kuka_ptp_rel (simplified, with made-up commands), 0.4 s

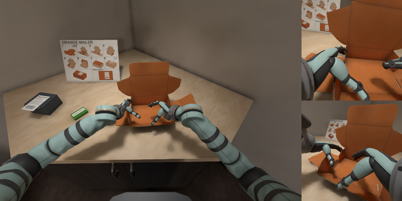R joints 29 25 -30 116 53 -70 76, 459 -5 107, 2 69 -73, 98 13 15, 81, tips 13 -11 103, 18 89 104, 4 89 105. L joints 36 40 -41 113 41 -71 128, 515 76 78, 25 -72 -65, -90 -42 12, 81, tips 13 31 89, 18 -110 89, 4 -110 91. Torso joints 319. Base. Head 0 41. Camera 104 0 542, 72 0 -70, 0 -100 0

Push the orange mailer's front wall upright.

R: PTP_REL {A1 -3.79, A2 -4.03, A3 -2.54, A4 -5.56, A5 -8.64, A6 8.88, A7 -3.65}
L: PTP_REL {A1 0.05, A2 -0.02, A3 -0.01, A4 -0.14, A5 0.03, A6 0.10, A7 -0.07}
L: SET_index({index_x -1.1, index_y -0.4, index_z 0.8})
